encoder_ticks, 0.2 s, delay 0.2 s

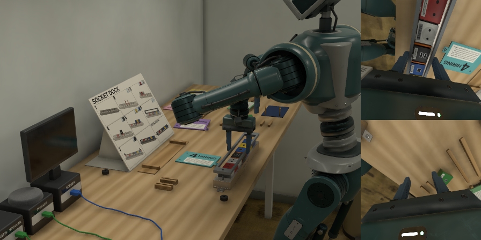R joints 66 55 -77 103 -104 87 -29, 445 -270 101, -1 -1 -100, 97 -25 -1, 55. L joints 66 34 -95 127 63 -88 20, 290 87 70, 0 1 -100, 96 27 0, 59. Torso joints 433. Base. Camera -583 1541 757, 58 -75 -32, -79 -61 -2
2801,2678,1168,3219,861,3034,1722,55,2802,2433,971,3493,2770,1042,2276,59,433,0,0,2048

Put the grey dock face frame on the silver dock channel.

2801,2679,1168,3220,860,3034,1722,55,2790,2433,963,3480,2755,1054,2270,50,433,0,0,2048
